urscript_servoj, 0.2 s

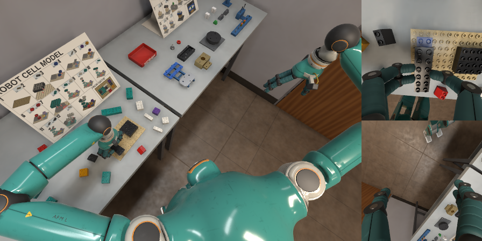R joints 104 102 -59 110 119 -112 -27, 333 -383 344, 1 0 -100, 40 92 0, 126, tips 0 -75 146, 12 74 147, -12 74 147. L joints 81 82 -79 118 -90 74 3, 401 295 51, 1 0 -100, 63 -78 0, 25, tips 0 23 130, 12 -19 130, -12 -19 130. Torso joints 474. Base. Camera 96 189 875, 38 -24 -89, -32 -94 12
servoj([1.8188, 1.7858, -1.0306, 1.9136, 2.0741, -1.9612, -0.4784]) # right
rq_move(0) # right
set_thumb([0.000, -0.075, 0.146]) # right
set_index([0.012, 0.074, 0.147]) # right
set_middle([-0.012, 0.074, 0.147]) # right
servoj([1.4219, 1.4300, -1.3846, 2.0586, -1.5785, 1.2940, 0.0549]) # left
rq_move(205) # left
set_thumb([0.000, 0.023, 0.130]) # left
set_index([0.012, -0.019, 0.130]) # left
set_middle([-0.012, -0.019, 0.130]) # left
set_torso([0.474])
set_base([0.000, 0.000, 0.0000])

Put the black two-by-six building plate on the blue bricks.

servoj([1.4200, 1.4326, -1.3848, 2.0610, -1.5798, 1.2914, 0.0528]) # left
rq_move(235) # left
set_thumb([0.000, 0.003, 0.118]) # left
set_index([0.012, -0.003, 0.123]) # left
set_middle([-0.012, -0.003, 0.123]) # left
